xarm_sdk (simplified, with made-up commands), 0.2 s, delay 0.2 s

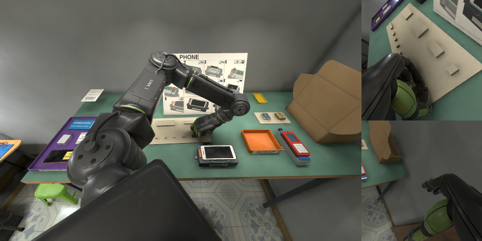R 421 -255 419, 0 0 -100, 100 0 0, 96, tips 15 -12 123, 21 106 124, 4 106 125, -13 107 122, -28 104 102. L 382 299 2, 0 2 -100, 76 -65 -2, 12, tips 18 -28 106, 17 -66 108, 6 -43 74, -10 -41 65, -22 -40 59. Base. Head 52 46. Camera 71 63 482, 43 55 -72, 79 -62 0
right.set_servo_cartesian([421.0, -254.9, 419.2, -179.9, -0.1, 90.0])
right.set_gripper_position(850)
right.move_thumb(15.0, -12.0, 123.1)
right.move_index(21.1, 105.6, 124.2)
right.move_middle(3.9, 106.3, 125.3)
right.move_ring(-12.5, 106.7, 121.6)
right.move_little(-28.1, 104.4, 102.2)
left.set_servo_cartesian([382.0, 298.8, 2.0, -179.1, -0.8, 49.3])
left.set_gripper_position(107)
left.move_thumb(17.6, -27.8, 106.4)
left.move_index(17.4, -66.3, 107.7)
left.move_middle(6.5, -43.4, 74.2)
left.move_ring(-9.6, -41.3, 64.9)
left.move_little(-21.6, -39.8, 58.8)
base.move(0.0, 0.0, 0.0)
head.move(51.9, 46.0)

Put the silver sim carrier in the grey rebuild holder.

right.set_servo_cartesian([421.0, -255.0, 419.1, -179.8, -0.2, 90.0])
left.set_servo_cartesian([381.4, 301.2, 4.1, -179.1, -0.8, 49.3])
left.set_gripper_position(106)
left.move_thumb(17.5, -27.6, 106.5)
left.move_index(17.2, -65.5, 107.5)
left.move_middle(6.5, -43.4, 74.4)
left.move_ring(-9.6, -40.3, 65.7)
left.move_little(-21.6, -38.8, 59.4)
